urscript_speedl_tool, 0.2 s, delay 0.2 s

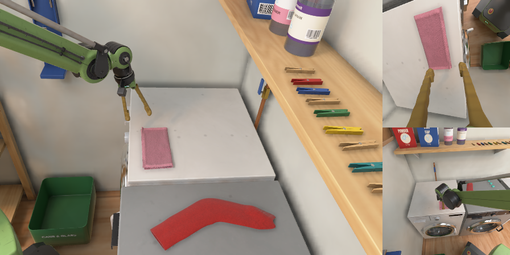R -134 724 920, 25 97 5, -95 25 -19, 67. Camera 1690, 6 64 77, 100 -10 0

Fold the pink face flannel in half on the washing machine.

speedl(in_tool([0.054, 0.003, -0.069, -0.44, -0.01, 0.00]), a=5)
rq_move(1)
